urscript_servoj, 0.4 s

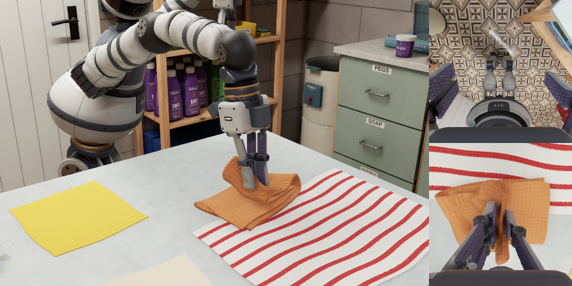R joints 147 26 -43 40 22 -74 -11, 480 -583 55, 16 -12 -98, -59 -81 1, 11. L joints 157 7 85 76 -45 -102 71, 344 -8 196, 0 0 -100, 0 -100 0, 120. Torso joints 391. Camera 543 -1384 451, -15 91 -38, 99 16 -1
servoj([2.5703, 0.4519, -0.7466, 0.7019, 0.3897, -1.2961, -0.1942]) # right
rq_move(231) # right
servoj([2.7373, 0.1307, 1.4802, 1.3210, -0.7878, -1.7808, 1.2406]) # left
rq_move(0) # left
set_torso([0.391])

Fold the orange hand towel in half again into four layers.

servoj([2.5958, 0.4354, -0.7686, 0.7755, 0.4089, -1.2409, -0.0977]) # right
rq_move(242) # right
servoj([2.7374, 0.1290, 1.4801, 1.3188, -0.7879, -1.7816, 1.2402]) # left
